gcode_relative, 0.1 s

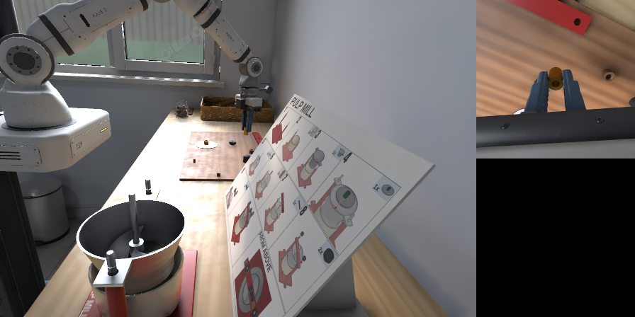R 639 272 939, 0 0 -100, 51 -86 -1, 17. Base. Camera 541 -743 1202, 7 93 -36, 100 -5 6

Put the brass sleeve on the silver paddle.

G91 G1 X-1.5 Y-6.1 Z1.5 A0.0 B0.0 C0.0 S0.4
